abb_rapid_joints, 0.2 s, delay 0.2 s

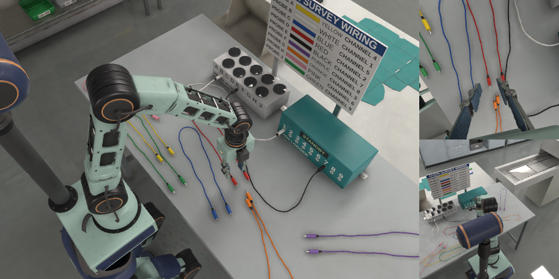R joints 16 12 -2 122 1 45 80, 399 -120 81, 2 0 -100, 99 -16 2, 44. Torso joints 318. Base. Camera -9 -526 1134, 33 43 -84, 78 -63 -2
MoveAbsJ [16.0,12.0,-2.3,121.8,1.1,45.3,80.2], vmax, fine, tool0;
g_MoveTo 43.6;
Set_torso [318.5];
Set_base [0.0,0.0,0.0];

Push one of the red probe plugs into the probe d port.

MoveAbsJ [16.0,12.9,-2.7,122.2,0.7,44.4,81.2], vmax, fine, tool0;
Set_base [0.1,0.0,0.0];
